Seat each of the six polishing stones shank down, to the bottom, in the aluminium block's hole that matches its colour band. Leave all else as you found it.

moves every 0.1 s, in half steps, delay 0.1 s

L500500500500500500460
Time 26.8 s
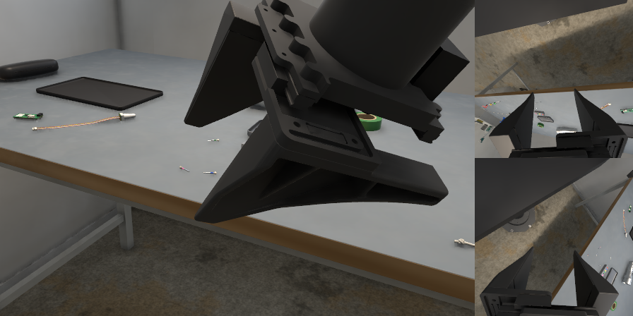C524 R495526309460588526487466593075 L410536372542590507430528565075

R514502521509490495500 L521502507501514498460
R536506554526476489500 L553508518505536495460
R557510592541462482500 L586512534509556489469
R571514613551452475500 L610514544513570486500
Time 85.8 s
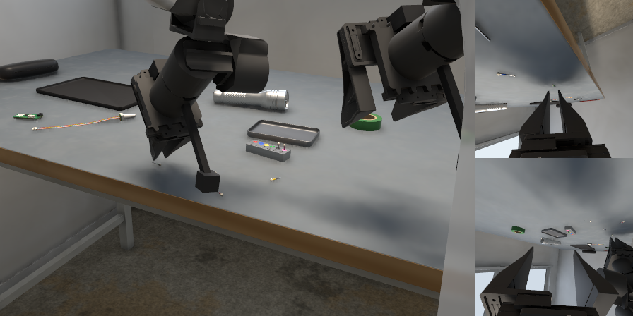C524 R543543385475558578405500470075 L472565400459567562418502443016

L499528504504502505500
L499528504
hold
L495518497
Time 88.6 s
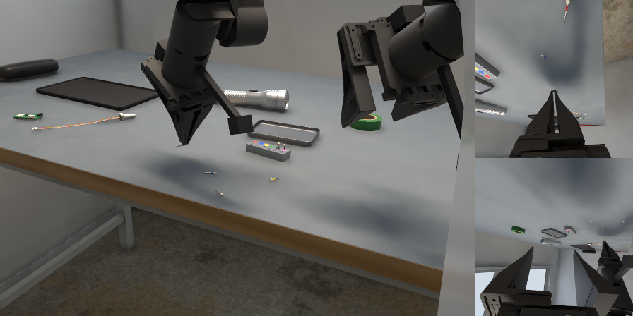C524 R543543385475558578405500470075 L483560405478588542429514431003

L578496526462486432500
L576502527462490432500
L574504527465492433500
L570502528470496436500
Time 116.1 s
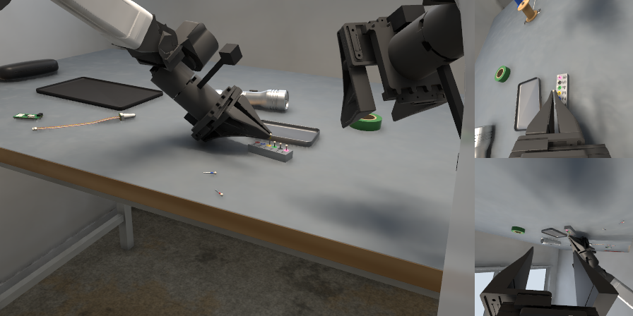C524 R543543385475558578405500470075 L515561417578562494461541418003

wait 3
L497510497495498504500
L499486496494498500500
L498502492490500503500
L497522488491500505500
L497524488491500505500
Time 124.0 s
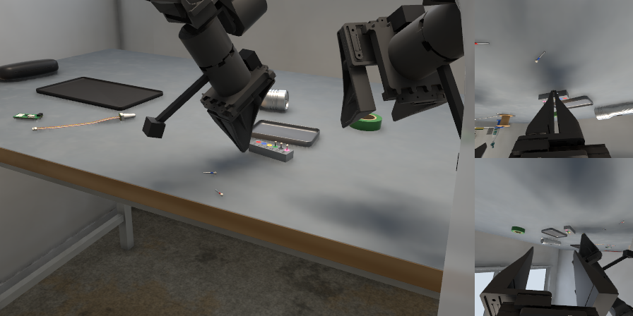C524 R543543385475558578405500470075 L505564408550580533441503581003

L501522498501502502519
hold
hold
hold
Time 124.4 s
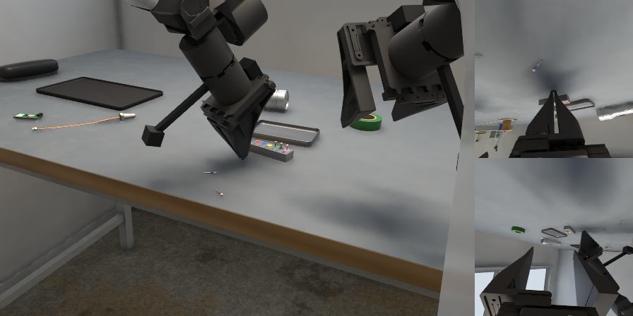C524 R543543385475558578405500470075 L505567408550580535442501582003

hold
hold
hold
hold
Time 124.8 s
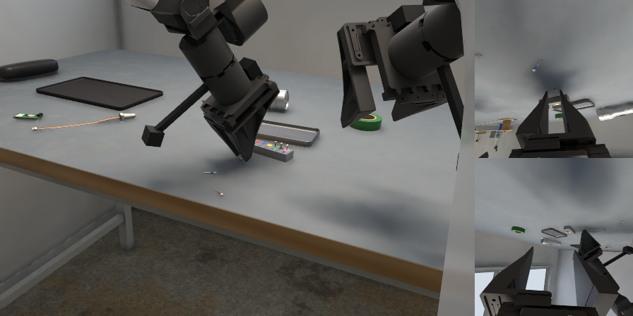C524 R543543385475558578405500470075 L505567408550580535442501582022

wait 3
L501488498508494492500
L504460499517488481500
L501456496520482474500
L504460499521482471494
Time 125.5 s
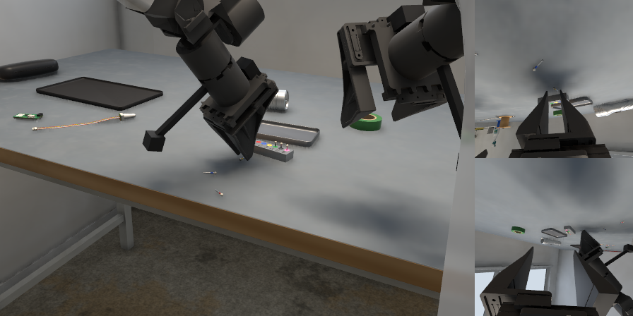C524 R543543385475558578405500470075 L506565408552575540439500579022

L509470502518486474500
L507476502513490480500
hold
hold
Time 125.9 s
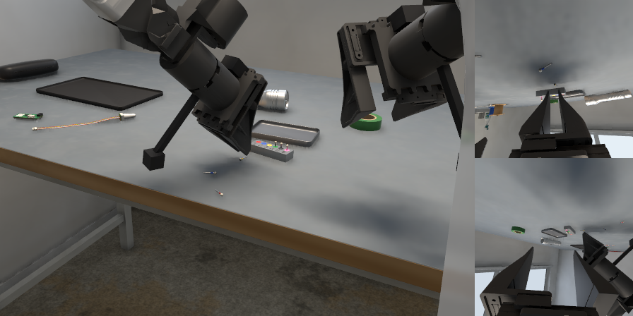C524 R543543385475558578405500470075 L506563408557563552432501573016

hold
hold
hold
L504484499
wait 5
L496508499501498502500
L489528499498498507500
L493534498498498507500
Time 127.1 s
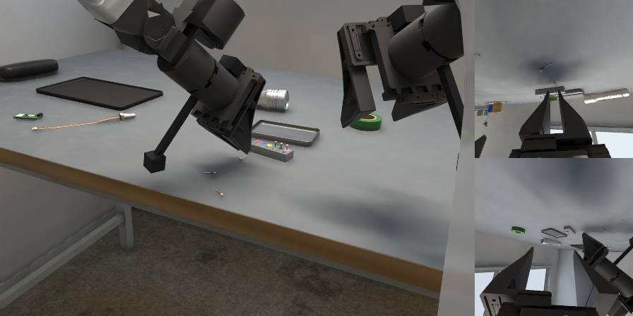C524 R543543385475558578405500470075 L505563408557562554431501572016

L497534497
L496528501
L498520501
hold
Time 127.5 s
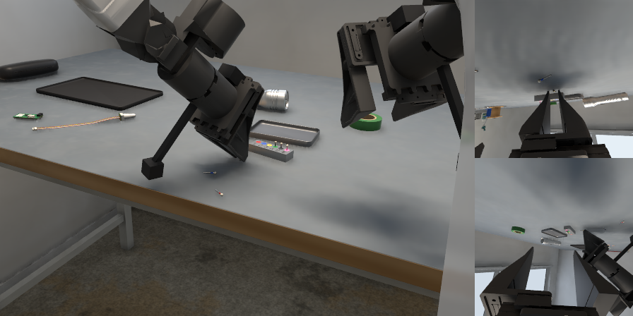C524 R543543385475558578405500470075 L504567408556564554430500572016

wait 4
L501514502500498500500
hold
L501514502
L498518501501500502500
hold
hold
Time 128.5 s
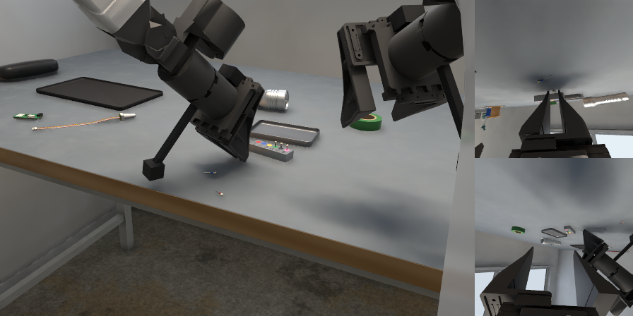C524 R543543385475558578405500470075 L505567408556563554430500572016

L496518501
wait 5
L498518499499500502490
hold
hold
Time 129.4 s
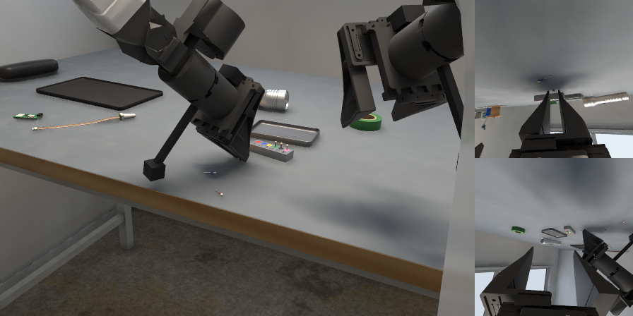C524 R543543385475558578405500470075 L505567408556563554430501572014

L496518499499498502497
hold
hold
L498518499499500502509
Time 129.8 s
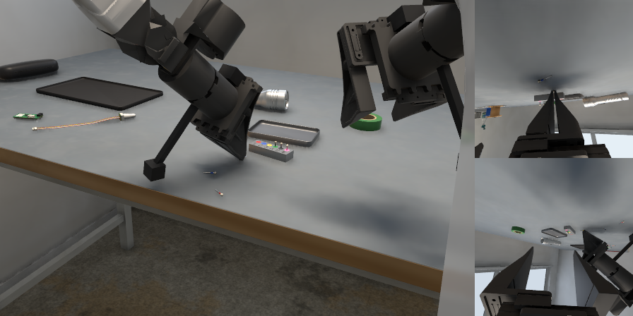C524 R543543385475558578405500470075 L505567408556563554430501572002

hold
hold
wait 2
L504470505490494493500
L508430512477488484500
